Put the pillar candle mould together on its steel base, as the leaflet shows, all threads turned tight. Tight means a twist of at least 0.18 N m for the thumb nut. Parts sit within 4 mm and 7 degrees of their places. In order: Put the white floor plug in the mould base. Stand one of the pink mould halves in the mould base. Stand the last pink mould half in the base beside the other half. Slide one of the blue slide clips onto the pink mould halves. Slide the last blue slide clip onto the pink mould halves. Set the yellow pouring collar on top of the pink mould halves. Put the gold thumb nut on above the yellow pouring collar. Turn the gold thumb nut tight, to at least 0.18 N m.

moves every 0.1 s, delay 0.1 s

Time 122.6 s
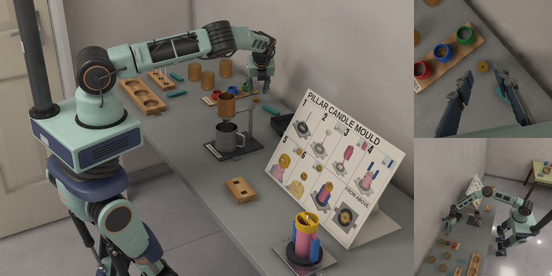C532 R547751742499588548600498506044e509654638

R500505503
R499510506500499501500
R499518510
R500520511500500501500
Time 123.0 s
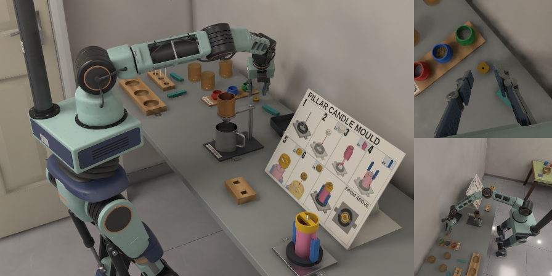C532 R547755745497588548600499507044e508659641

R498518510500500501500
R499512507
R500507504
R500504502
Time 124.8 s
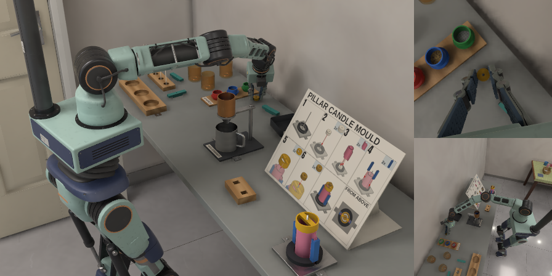C532 R547759748497588548600500507025e507663645

R501454474498504501500
R501454461497505502500
R502458451497508503500
R502464446496510504500
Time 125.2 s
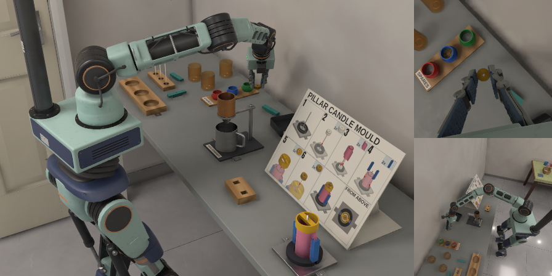C532 R547738735499589546600501499025e509639628

R502471445495513504500
R503475444494515504500
R503478443494515504500e486464468
R504481441494516504500e484467469
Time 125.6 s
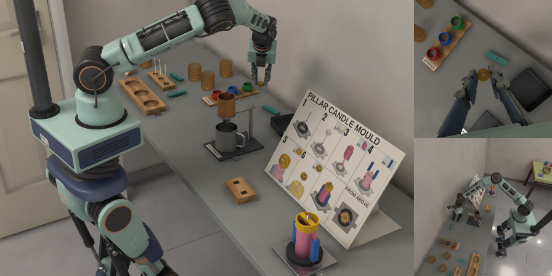C532 R548727714503591541598505482025e506625616

R504483441494517504500e482468472
R504485440494517503500e480469474
R504487440495517502500e478472476
R505488440495517502500e477474477
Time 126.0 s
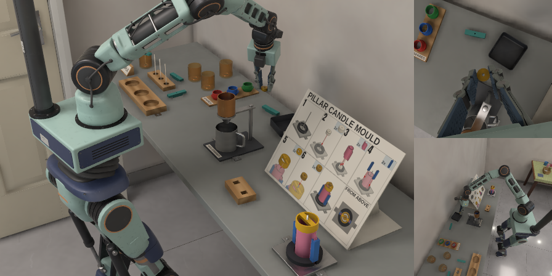C532 R550718685509595531589506455025e495607600

R505489439495517502500
R505491439496518501500
R505492438496518500500
R505493439497517500500
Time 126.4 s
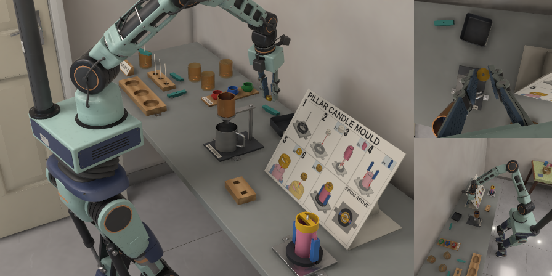C532 R551713658515596522574504433025e484597592

R506494439497518500500
R506495439497518500500
R505496440497517499500e482490488
R505497438497518498500e482491488
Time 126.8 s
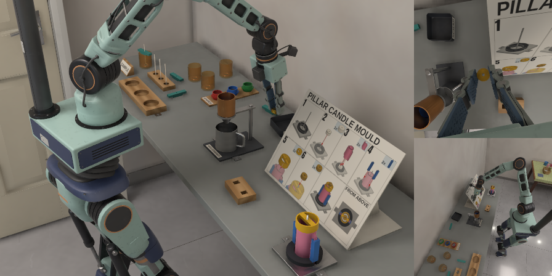C532 R554711632520597514553501415025e475591586

R506497439498518498500
R506498438498518498500
R506499438498517497500
R506500439498517496500
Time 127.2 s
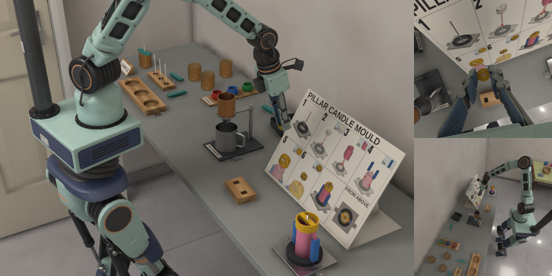C532 R555710608525597506532498405025e470589583

R506500440499517496500
R506501438499518496500
R506503439499517496500
R506504439499517495500e498505486
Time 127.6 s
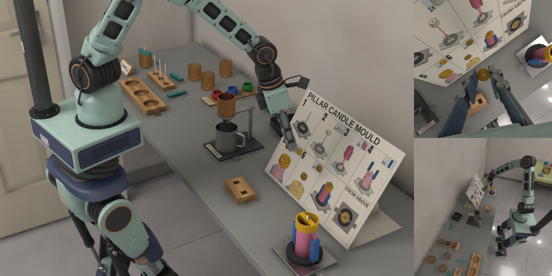C532 R558710578532595496503495400025e466589578

R506505439500517494500e499506485
R506506438500517494500e502508486
R506510441500517494500
R506513444500516493500
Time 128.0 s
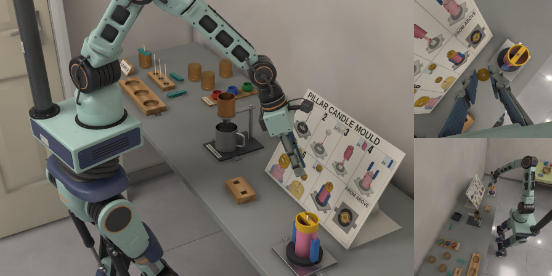C532 R560713552537592488478496403025e467593571

R505517451501514494500
R503519462501512495500
R502517478500508496500
R501513491500505497500
